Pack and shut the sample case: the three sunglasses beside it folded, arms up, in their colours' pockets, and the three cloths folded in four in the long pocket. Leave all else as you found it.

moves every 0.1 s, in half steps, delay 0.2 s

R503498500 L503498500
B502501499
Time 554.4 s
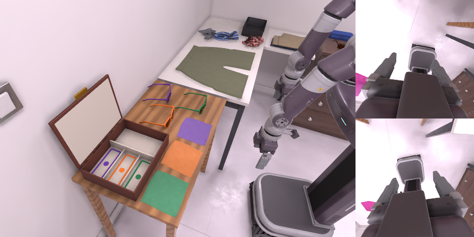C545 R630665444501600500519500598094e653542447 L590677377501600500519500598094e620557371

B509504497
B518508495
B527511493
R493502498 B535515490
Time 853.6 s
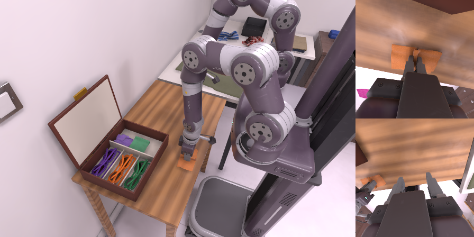C545 R531668455500600500539500592059e557547449 L522703392500600500532500595011e520576393

hold
L502502499
hold
hold
L502504499
hold
hold
L502502499
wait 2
L502504499
hold
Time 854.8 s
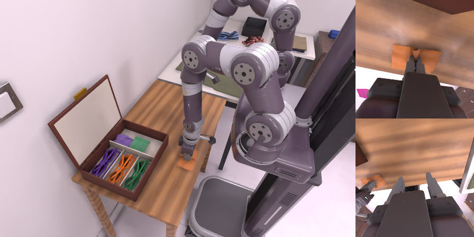C545 R531668455500600500539500592059e557547449 L522703392500600500532500595007e520576393

hold
L502502499
hold
hold
L502504499
hold
hold
L502502499
hold
hold
L502504499
hold
hold
L502502499
hold
hold
L502504499
hold
hold
L502502499
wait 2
L502504499
hold
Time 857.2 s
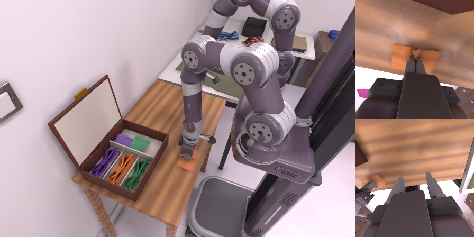C545 R531668455500600500539500592059e557547449 L522703392500600500532500595007e520576393

hold
L502502499
hold
hold
L502504499
hold
hold
L502502499
hold
hold
L502504499
hold
hold
L502502499
hold
hold
L502504499
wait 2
L502494499
L502486499502502499500
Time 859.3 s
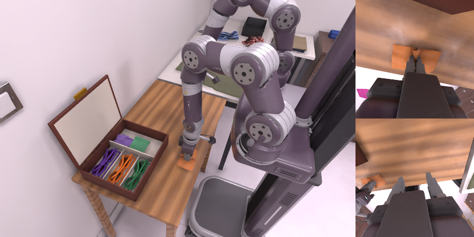C545 R531668455500600500539500592059e557547449 L522703392500600500532500595007e520576393

L500476500
L502468499
L500462500
L497462500
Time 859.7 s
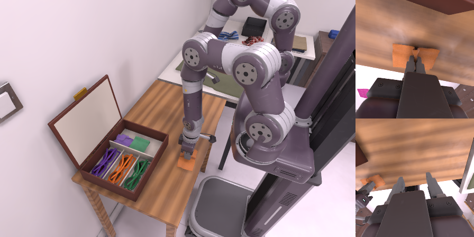C545 R531668455500600500539500592059e557547449 L522700392500600501532499595007e521574392

L494462499
L494462499
L494462499
L493464500
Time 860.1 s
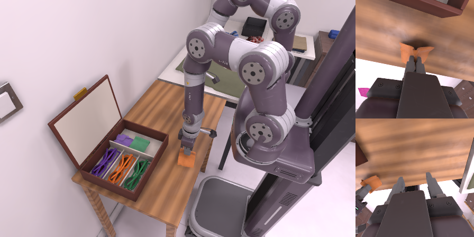C545 R531668455500600499539500592059e557547449 L521692392500600501532499595007e523566390

L490464500
Re498500501 L489464498498500501500e517470480
Re497500502 L486466498e527474472
L484466499497502502500
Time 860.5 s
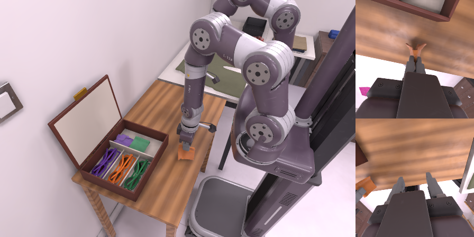C545 R531668455500600499539500592059e557547449 L518683392500600500532500595007e525557386

L483466498496502501500
L480466497496502501500
L478470497496502501500
L475474496495502504500
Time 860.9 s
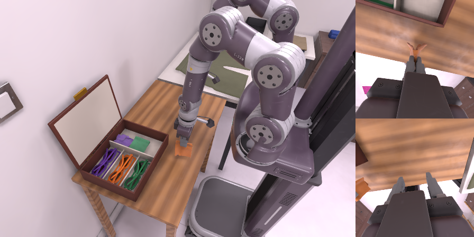C545 R531668455500600500539500592059e557547449 L515677392499600498533502594007e529553382

L471478494495502504500
L470480493494502502500
L467484492494502502500
L465488494492502503500
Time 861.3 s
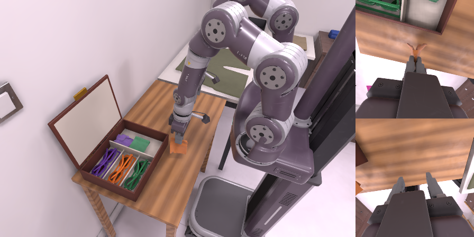C545 R531668455500600500539500592059e557547449 L509672391497600495535505594007e530550379

L465490494
L467490492494502502500
L464490492494502502500
L464492492494502505500
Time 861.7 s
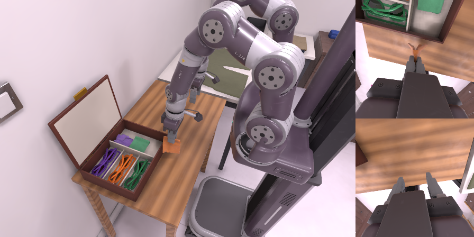C545 R531668455500600500539500592059e557547449 L502670389496600491535510593007e528549378

L464494492494502505500
L464496492492502503500
L465498494492500503500
L464500495492500503500
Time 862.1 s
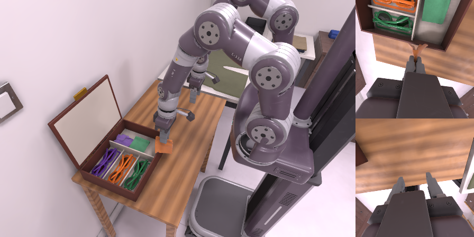C545 R531668455500600500539500592059e557547449 L494669388494599486537515592007e526550378

L464502495492502503500
L464502495494502505500
L464504495494502505500
L465504494492500503500
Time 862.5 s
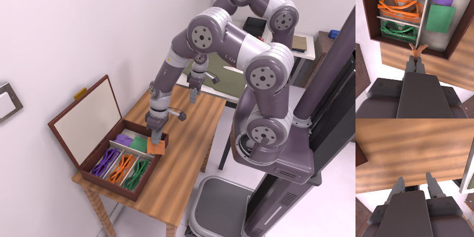C545 R531668455500600500539500592059e557547449 L486669387493598481537520591007e522553379

L465506494492500503500
L466508495492500503500
L472508496494502505500
L480504497
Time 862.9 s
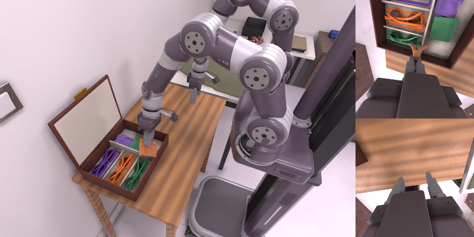C545 R531668455500600500539500592059e557547449 L478671385490597476537526589007e518557380

hold
L499498498
hold
hold
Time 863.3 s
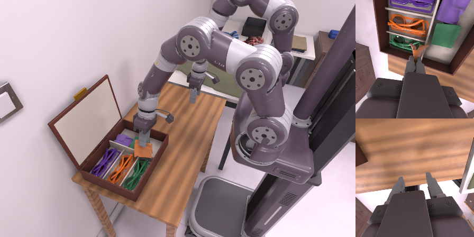C545 R531668455500600500539500592059e557547449 L475672385489596474537528588007e516560380

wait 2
L500500497498500501500
L497500492496500501500
L494502489494500502500
L492504486494498502500
L495508486494498502500
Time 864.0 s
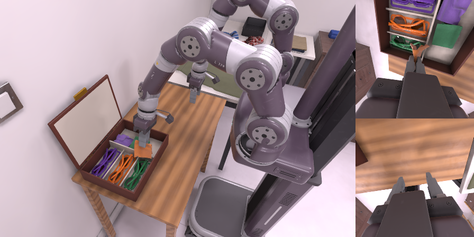C545 R531668455500600500539500592059e557547449 L474672384488596473537530588007e516560380

L498512491495500504500
L502516496497500502500
L502516499
L501516502
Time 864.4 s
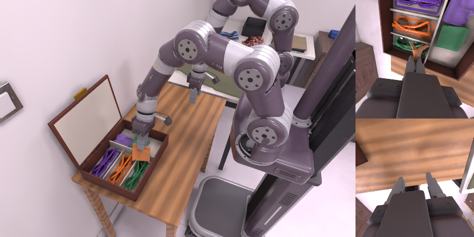C545 R531668455500600500539500592059e557547449 L473674382487594469536534587007e514562381

L502514503
L505512506
L507510510
L508508514
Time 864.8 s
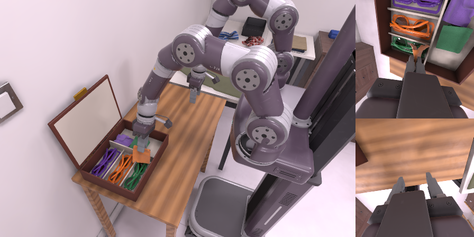C545 R531668455500600500539500592059e557547449 L473678382487594468536534587007e513565382

L509506516
L509506516
L508506514
L507508512
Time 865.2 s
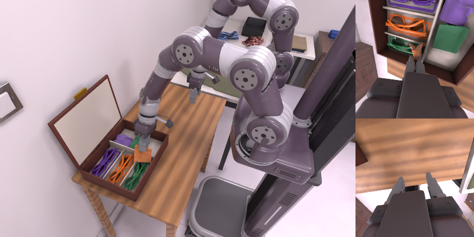C545 R531668455500600500539500592059e557547449 L474680385487594468536535587007e513567384

L507508512
L507510512
L508510514
L510510513
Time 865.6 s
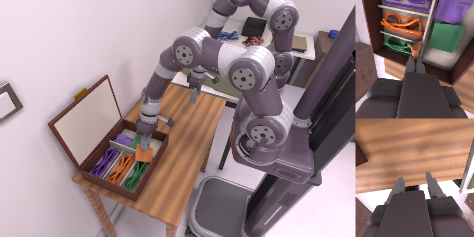C545 R531668455500600500539500592059e557547449 L475682388487594468536535587007e514569386

L507508512
L507510512
L507510512
L508510511
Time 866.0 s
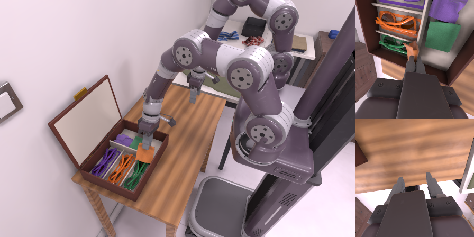C545 R531668455500600500539500592059e557547449 L477684391487594468536535587007e514571388

L506510511
L506512511
L506512511
L507512510
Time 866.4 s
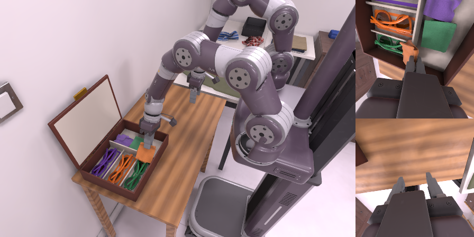C545 R531668455500600500539500592059e557547449 L478686393487594468536535587007e514573391

L507512510
L508512511
L507512512
L506510511
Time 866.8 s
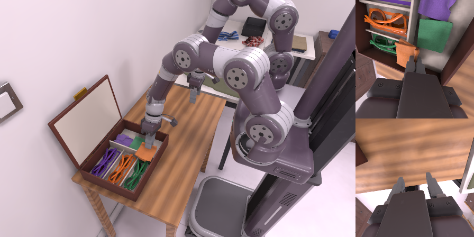C545 R531668455500600500539500592059e557547449 L479689396487594468536535587007e514576392

L507510510
L507512510
L506512511
L506512511
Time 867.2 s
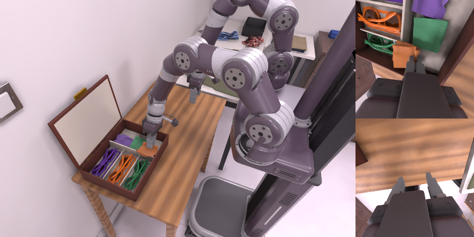C545 R531668455500600500539500592059e557547449 L480692398487594468536535587007e515578394

L508512511
L508510511
L507510510502500499500
L507512510
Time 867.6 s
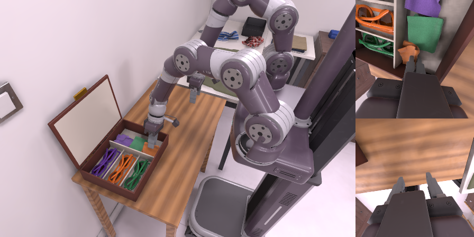C545 R531668455500600500539500592059e557547449 L481695401487594468536535587007e515581396

L508512511504500499500
L507510512510500497500
L507508512518500494500
L507506510520500493500
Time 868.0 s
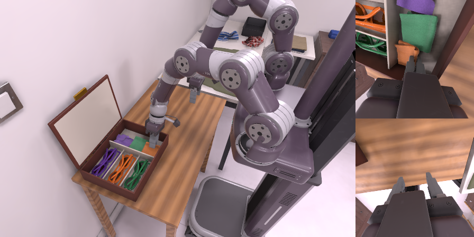C545 R531668455500600500539500592059e557547449 L482698403488594469536533587007e515583398

L506502505515500494500
L501500502509500496500
L500498500
L502498499
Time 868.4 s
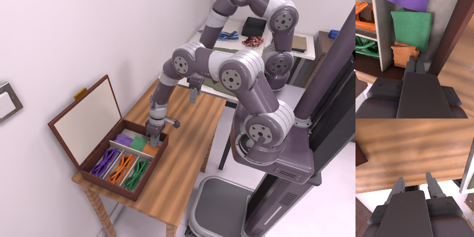C545 R531668455500600500539500592059e557547449 L483699405492598480537521590007e514582396

hold
hold
L503498500503500500500
L503498500506500498500
L506500501509500496500
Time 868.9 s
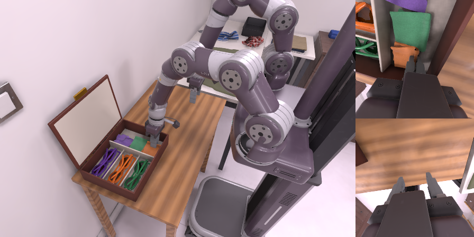C545 R531668455500600500539500592059e557547449 L483699406493598482537520591007e513582395

L506500501511502494500
L507500502514502495500
L506498501514500495514
L504498502514500495500
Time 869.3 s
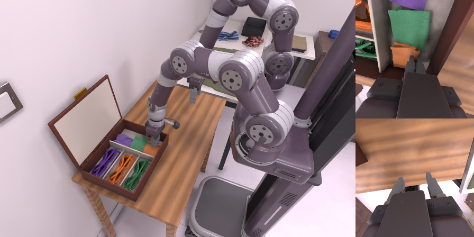C545 R531668455500600500539500592059e557547449 L484699406495599488538513591007e512581394

L504498505514500495507
L504498505509500496500
L504498505506500498500
hold
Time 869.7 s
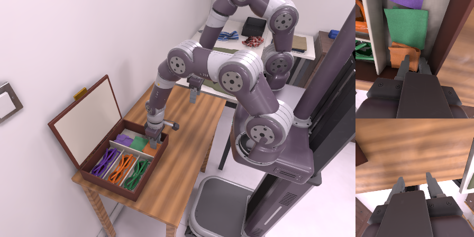C545 R531668455500600500539500592059e557547449 L485699407499600497539503592029e510579391

hold
hold
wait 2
L502488499
L502476499
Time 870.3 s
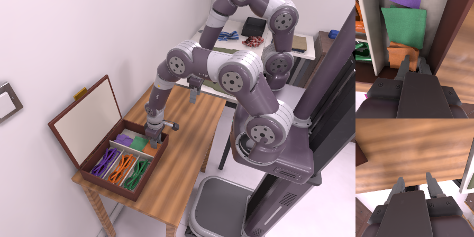C545 R531668455500600500539500592059e557547449 L485699408500600500539500592029e510579390

L498460497
L495452494502498499507
L487448492
L481452492499500498507
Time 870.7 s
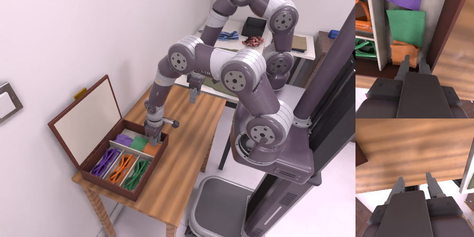C545 R531668455500600500539500592059e557547449 L485694407500600500539500592029e511575389

L474456492
L468460491500500500516
L462462493
L458468497500500500514
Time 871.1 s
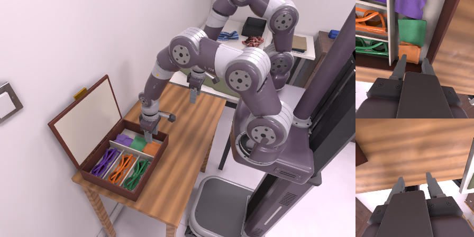C545 R531668455500600500539500592059e557547449 L479683405500600500538499592059e511567385

L456476501
L455482504498500501507
L462486506
L472490503500500500500
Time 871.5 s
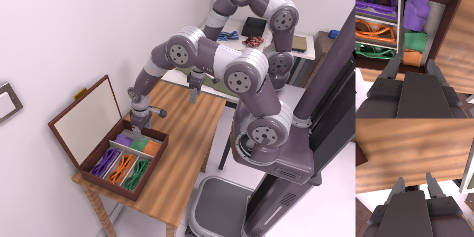C545 R531668455500600500539500592059e557547449 L471678405501600501538499592080e509567383

L486496501
hold
hold
hold
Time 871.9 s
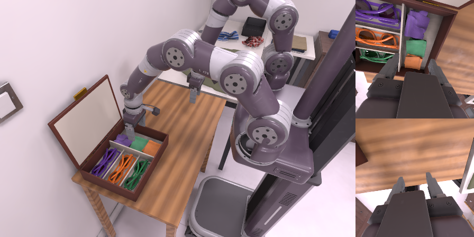C545 R531668455500600500539500592059e557547449 L466677406501600500538499592080e507569383

L503488498500506503497
L504478495501514504493
L502466493500522507500
L500458490500528507496
L500452490502530509500
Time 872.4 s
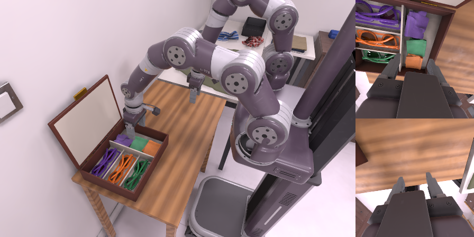C545 R531668455500600500539500592059e557547449 L466675406499600500543500590073e508567383

L500452490502530509496
L498454491500532510500
L497454490499532508495
L496454491500530507500
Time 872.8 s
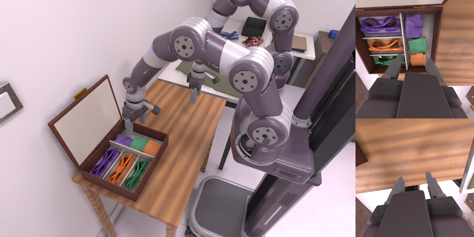C545 R531668455500600500539500592059e557547449 L466666404493600502560502580065e512559380

L496454491500530507500
L494454489498530511500
L492452489497530512495
L490452490498530514500
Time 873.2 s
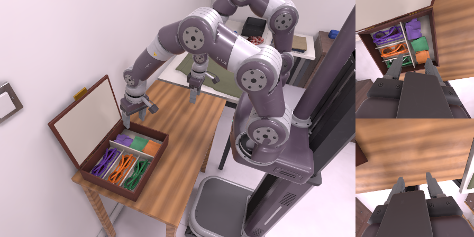C545 R531668455500600500539500592059e557547449 L465657402488599505577506564060e517552376

L488450491498528514500
L486450491495528514500
L482450493495528514496
L480450493495530514500
